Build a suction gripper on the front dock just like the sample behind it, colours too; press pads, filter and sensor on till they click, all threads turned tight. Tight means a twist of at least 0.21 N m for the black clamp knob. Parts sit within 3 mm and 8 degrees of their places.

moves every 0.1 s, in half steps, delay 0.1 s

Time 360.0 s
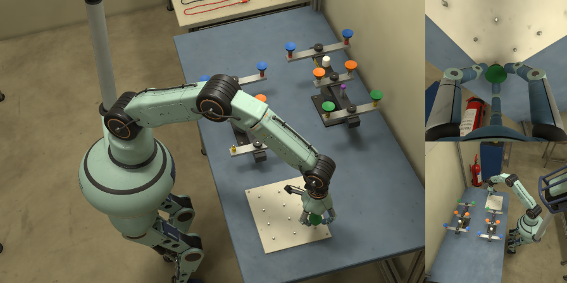C551 R543877473500600500581499558036t500474646i521512646m476514646e476771507

R444410562500486500500
R430424576502484501500
R421442582501484503500
R415456588501486503500
R412466593502486501500
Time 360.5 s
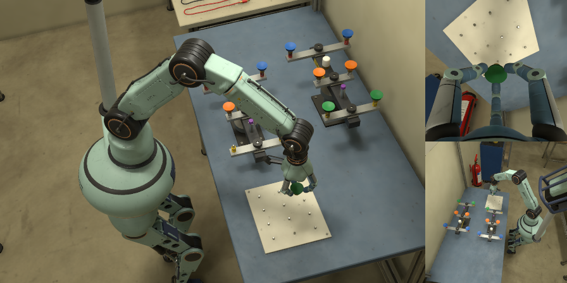C551 R527856490501600500573499568036t500474646i521512646m476514646e460748520

R411474595502486501500
R411480595501486503500
R411486595501486503500
R411490595501484503500
R410494597502484501500
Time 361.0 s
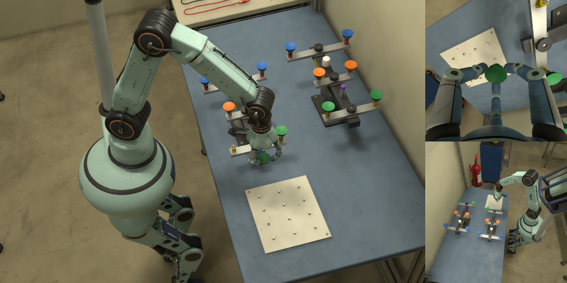C551 R503849515501600500563499577036t500474646i521512646m476514646e437733534

R412500593503486502500
R427512577503488502500
R448522555502490501500
R473524530
R491522511501498503500
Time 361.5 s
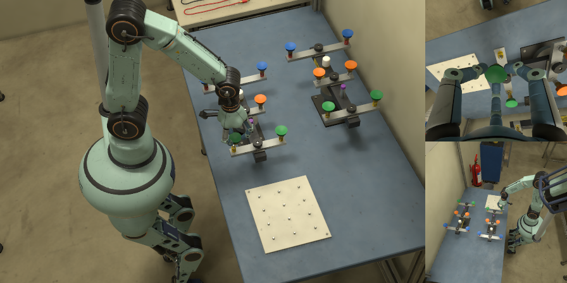C551 R482851537501600500553499585036t500474646i521512646m476514646e420728540

R499514502t500509496i489493495m512492494
R500504500502500501500t500508497i491495497m510494496
R500500500
hold
hold
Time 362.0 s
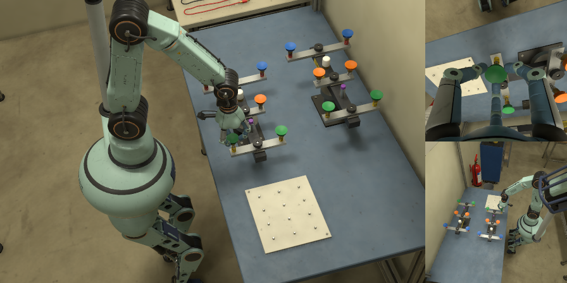C551 R480854538500600501553499585036t500474646i522512646m476514646e422728540

hold
R500502500
R502506501
R502508501
R502508501
R500508500
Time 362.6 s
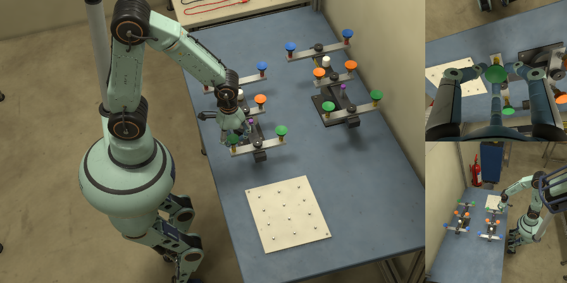C551 R481855538500600501553499585036t500474646i522512646m476514646e423728540

R500510500
R500510500
R500508500
R500508500
R500508500
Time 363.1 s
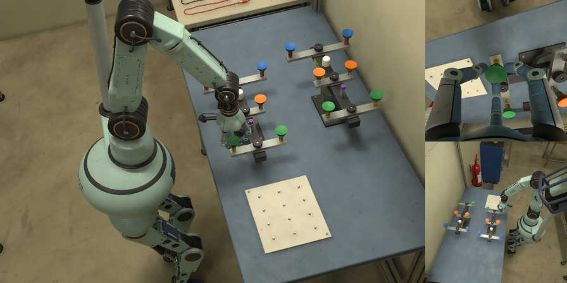C551 R481858538500600501553499585036t500474646i522512646m476514646e426729540

R500508500
hold
R500500500i489494496m510492496
Rt500510496i487494495m512491495
hold
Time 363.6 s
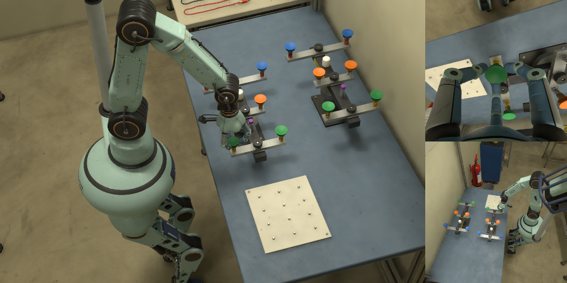C551 R481859538500600501553499585036t500474646i522512646m477514646e427729540

Rm512492495
Ri488493495
hold
Rt500509497
Rt500504499i494497498m506496498
Rt500499500i500501500m499500500
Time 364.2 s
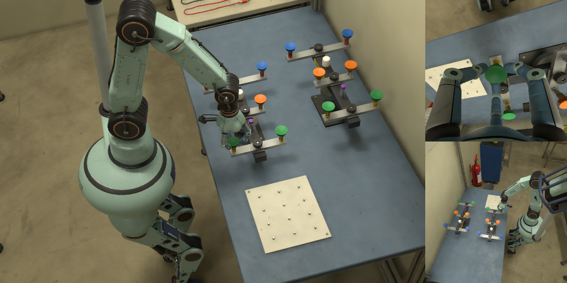C551 R481859538500600501553499585036t500474646i522512646m476514646e427729540

Rt500498500i502501500m498501500
Rt500497500i503502500m497502500
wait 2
Rt500499500i502502500
Rt500499500i502501500
Rt500499500
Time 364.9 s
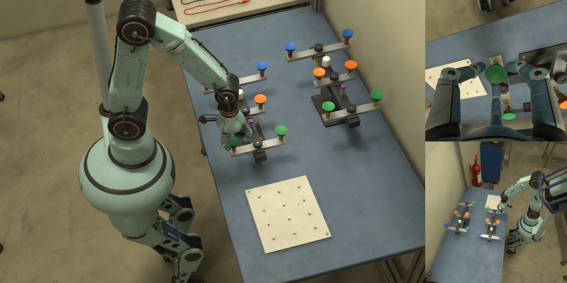C551 R481859538500600501553499585045t500470646i526515647m473516646e427729540

Rt500499500
R500490500t500499500
R500478500501500498500
R498478499
hold
hold
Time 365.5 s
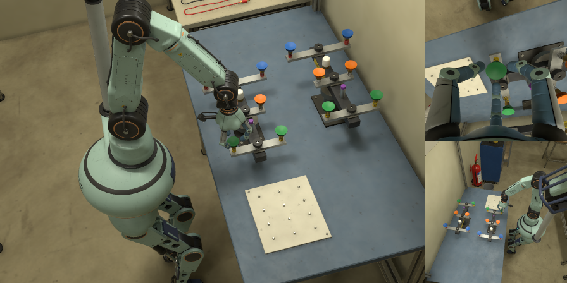C551 R481855538501600501553498585046t500469646i527515647m473516646e423728540

R502500501
hold
Rt500507500i494496500m505497500
Rt500512500i490494500m510494500
R500500500499500502500
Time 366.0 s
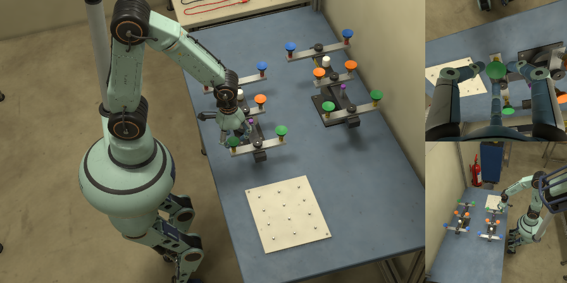C551 R481855538501600501553498585044t500470646i526515647m473515646e423728540

Rt500506498i491495496m509495497
Rt500502500i497499500m503498500
R500504500t500507497i490495496m509495496
R500508500t500515494i483490491m517490491
R500508500t500502499i497498499m503498499
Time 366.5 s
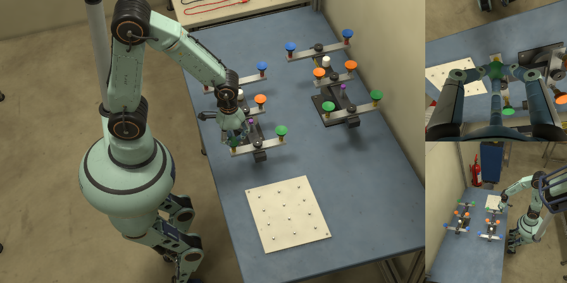C551 R481855538500600501553499585019t500482645i515509645m485509645e424728540

R500508500t500493503i508504504m493504504
R500508500
R500510500t500492504i508505504
R500514500t500492505i508505504m493504504
R500516500t500491505i509506504m492505504
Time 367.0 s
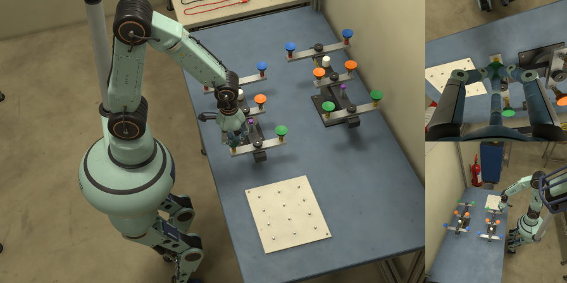C551 R481857538501600501553499585010t500486644i511506644m488506644e425728540

R502500501t500489505i510506504m491505504
Rt500488505i510507504m490506504
R500504500t500489503i508505503m493504503
Rt500492503
hold
